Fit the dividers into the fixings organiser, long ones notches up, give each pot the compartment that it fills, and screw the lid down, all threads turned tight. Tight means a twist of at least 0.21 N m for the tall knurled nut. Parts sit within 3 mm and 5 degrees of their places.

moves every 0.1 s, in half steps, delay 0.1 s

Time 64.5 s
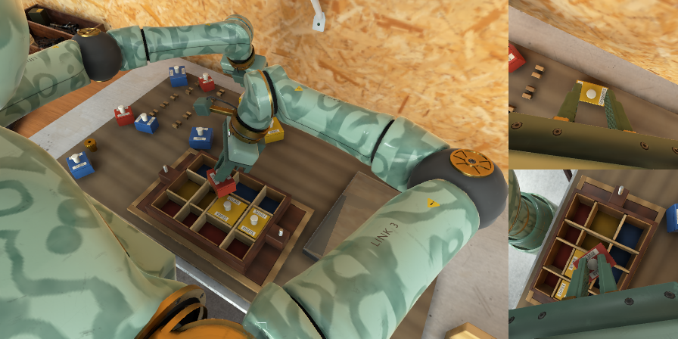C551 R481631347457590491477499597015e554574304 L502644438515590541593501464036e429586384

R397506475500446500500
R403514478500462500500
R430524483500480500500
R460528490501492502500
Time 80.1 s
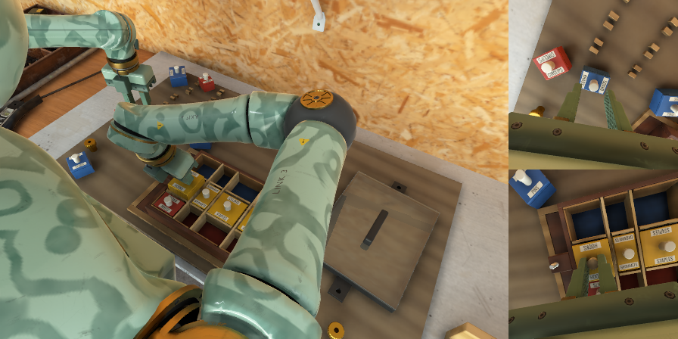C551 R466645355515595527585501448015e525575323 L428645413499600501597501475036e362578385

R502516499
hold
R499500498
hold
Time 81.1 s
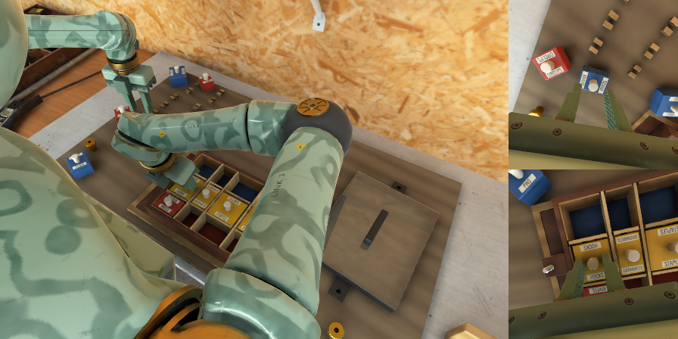C551 R466648355515595527585501448030e525578323 L429646412499600501597501475036e362579385

R502464496 L499532498
R509438492498500501500 L499520498
R524422485 L502508499500500500473
R547424470495500503500 L502502499
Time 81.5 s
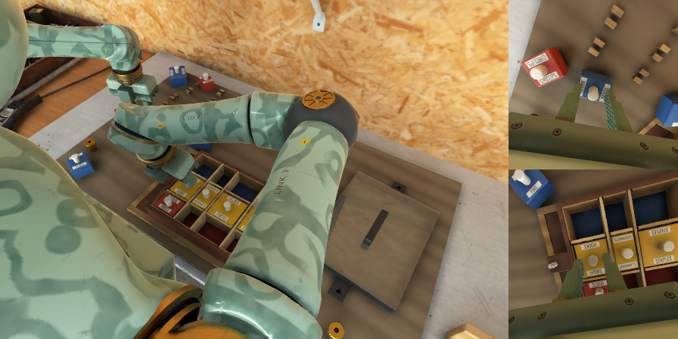C551 R467641354515595527585501448030e527573322 L429652412499600500597501475036e363581385

R571440455492500505500
R586460448490500506500
R592476444489500505500
R595490440489500505500
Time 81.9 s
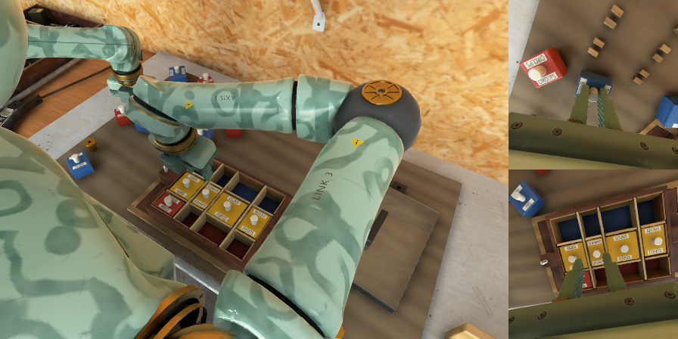C551 R479628347511597523585502448030e542565314 L429653412499600500597501475015e363581385

R595496440490500504500 L499496498
R595500440489500505500 L499484498
R597500439489502505500 L502464499
R597500439489502505500 L506438494e498470501
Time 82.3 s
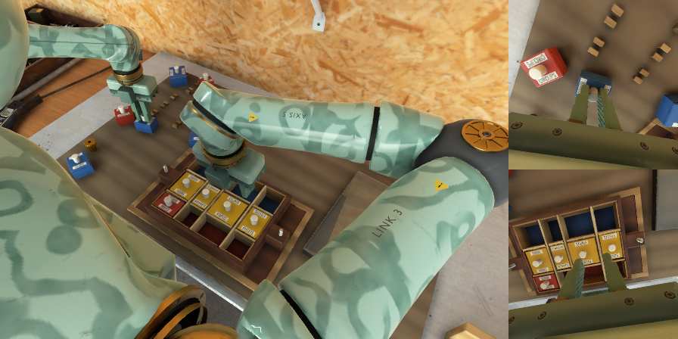C551 R499627335508598516586502448030e560565296 L429652412499600500597501475015e363581385

R597502439489500505500 L516422485e502462503
R597502439489500505500 L537426465500490500500e514464508
R597502439489500505500 L559444447500478500500e536470515
R597500439489500505500 L573464435500462500500
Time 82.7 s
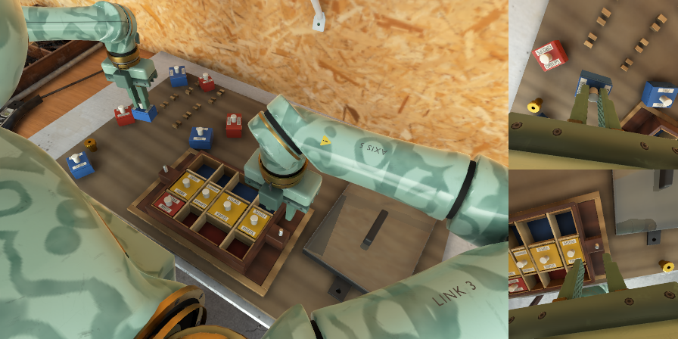C551 R519627323504599509585502448030e572565272 L432638409500600501598501478015e364575386

R597502439489500505500 L575480432498450501500
R593500441490500504500 L577492430497442499500
R585500447 L577496430499440498500
R566500458496500500500 L577498430500440500500
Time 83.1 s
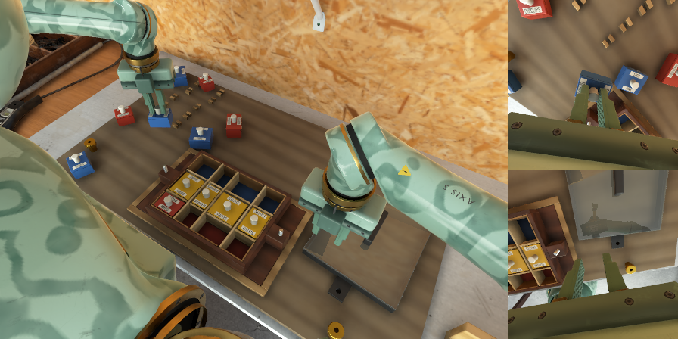C551 R538627311500600503585501448030e575567248 L448633395499600500599501510015e376570390

R546500471 L577498430500440500500
R524502485 L578500432500438500500
L576500433499438498500
R502500499 L578498432499440498500
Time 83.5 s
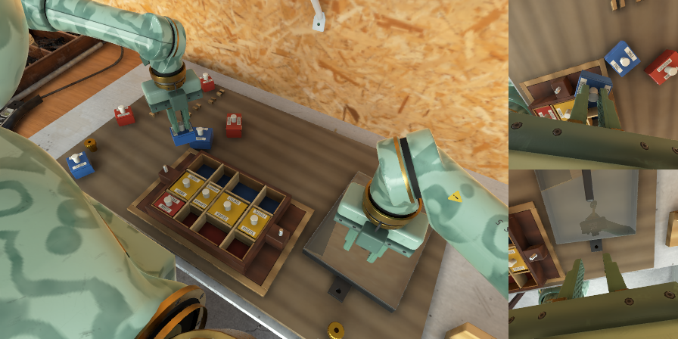C551 R549627305500600501585501448030e574568237 L466633379499600501583500556015e398564392

L575500432500442500500
L574508434500448500500
L567516441501458497500
L545524460499474498500
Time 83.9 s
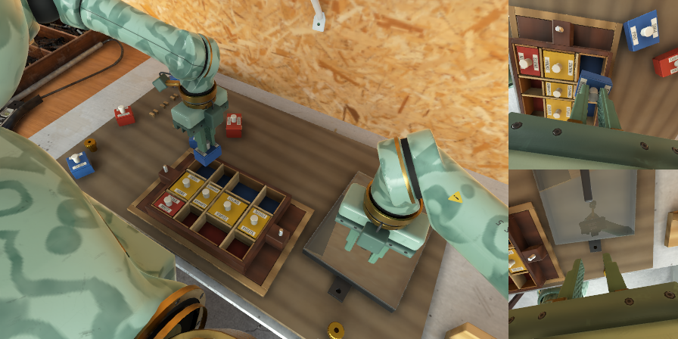C551 R549627305500600501585500448030e574568237 L480634367499600501558500581015e413560389

L524526478
L509518492
L501506497
L499498498502498499500
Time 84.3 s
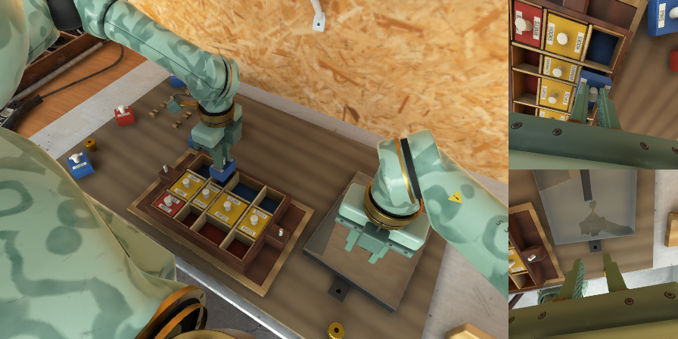C551 R549627305500600501585500448030e574568237 L487639361499600500548500587015e422562387

hold
L498498501500500500500
hold
hold
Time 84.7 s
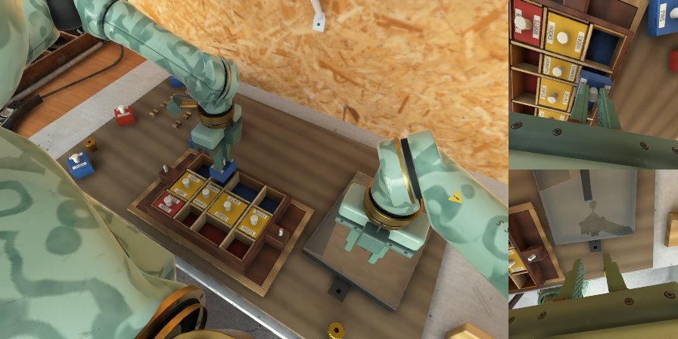C551 R549627305500600501585500448030e574568237 L487639361500600501548499588015e422562387

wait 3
R496500498
hold
hold
R500498500
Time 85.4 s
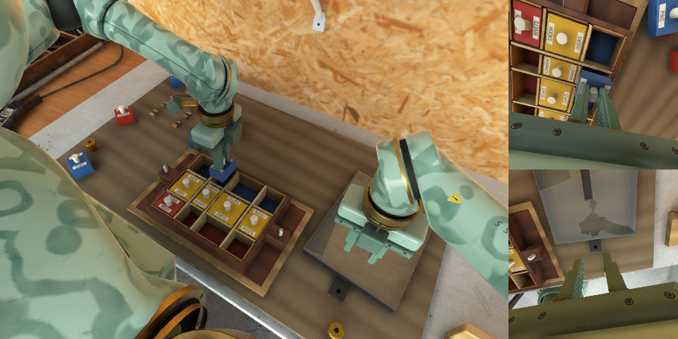C551 R548627305500600501585500448030e574568237 L487639361500600501548500588015e422562387

hold
L499502498
L499506498
L499514498
L500522500
L500530500
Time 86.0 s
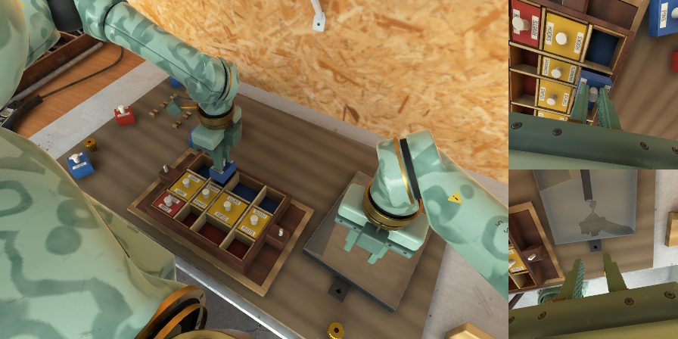C551 R549627305500600501585500448030e574568237 L487640361500600501548500588015e422563387

L500538500
L499536498
L499530498
L497520499
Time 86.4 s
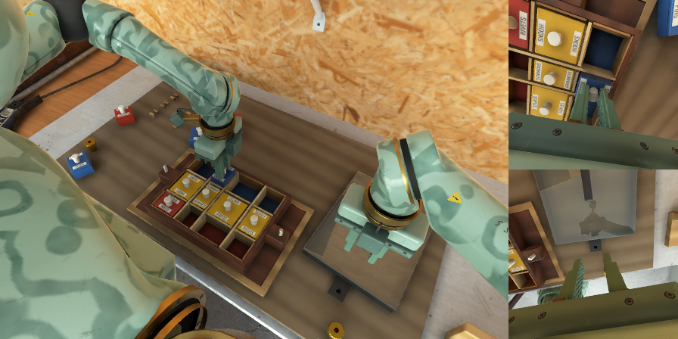C551 R549627305500600501585500448030e574568237 L487648361499600500548500588015e423569387

L497512499
L500504500
hold
hold
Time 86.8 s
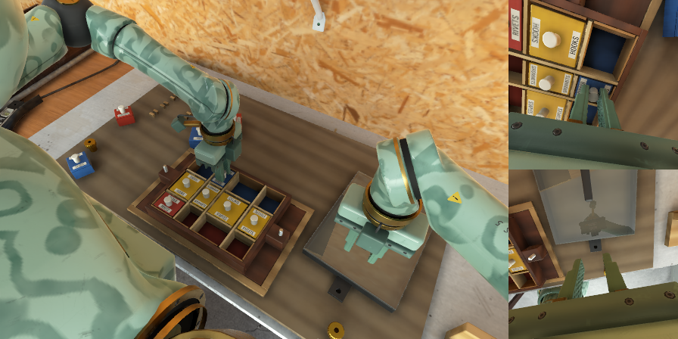C551 R548627305500600501585500448030e574568237 L487651361500600501548500588015e423571387

hold
L500502500500498500516
hold
hold
hold
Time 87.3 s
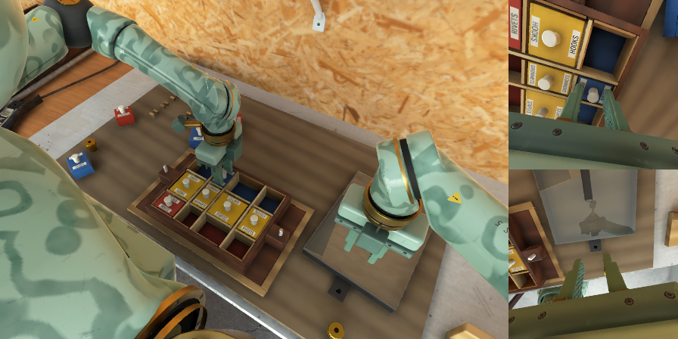C551 R549627305500600501585500448030e574568237 L487651361500600500547500588031e423571387

L499488498
L499470498500502500500
L492456514500506500500
L480454543501508502500
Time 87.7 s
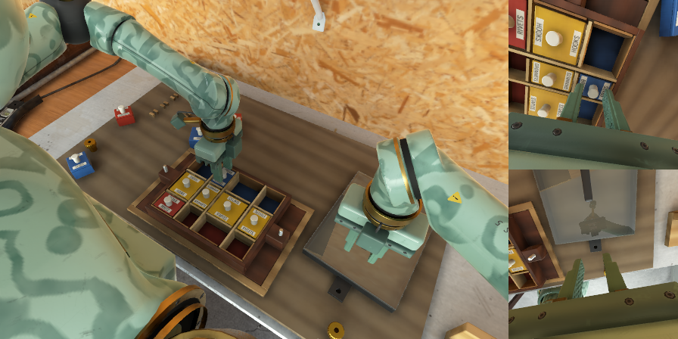C551 R549627305500600501585500448030e574568237 L487647361500600500548500588031e423569387

L469464574503518505505e455476512
L461480596505532508500
L456494603508542509500
L454500604509548511500
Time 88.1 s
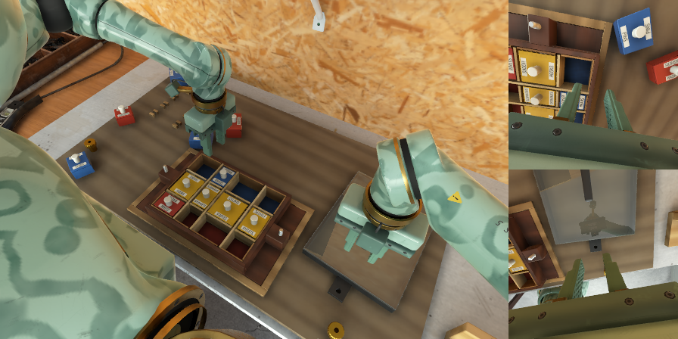C551 R549627305500600501585500448030e574568237 L479641380495600504565500576036e412566390

L456500606511550510500
L456498606513550509500
L456500606514550508500
L456500606516552507500
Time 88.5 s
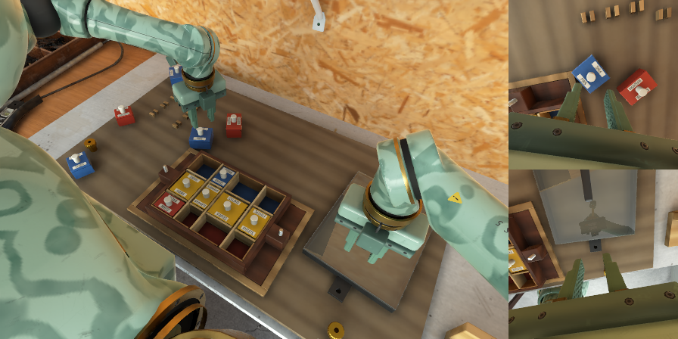C551 R549627305500600501585500448030e574568237 L470641402492599514588500548036e403569392

L457500608516552507500
L456498606517550504500
L456500606515550502500e451518500
L456500606517550501500e452516499
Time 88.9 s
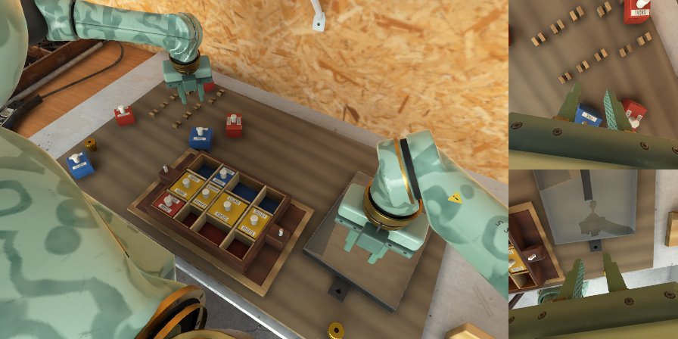C551 R549627305500600501585500448030e574568237 L462641422495597525598500518036e396573392

L460498605516552499500
L460498605515552498500
L459498604515550498500
L459498604516548495500
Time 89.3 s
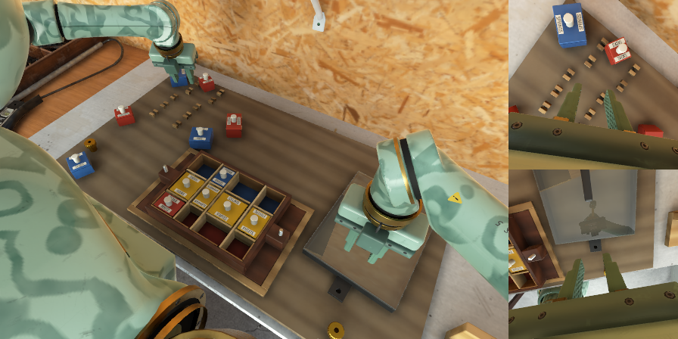C551 R549627305500600501585500448030e574568237 L453641444506594534598501481036e387577392

L461498603515544493500
L461500600513534494500
L468506581510522496500
L480514555505512497500
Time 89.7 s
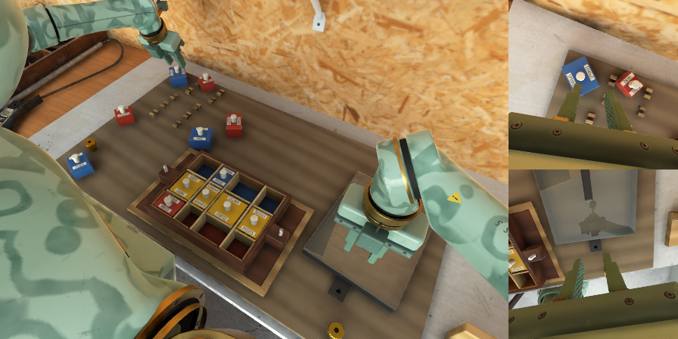C551 R548627305500600501585500448030e574568237 L444642465518591538589501455036e384582391

L490514530
L499506513
hold
L502498499
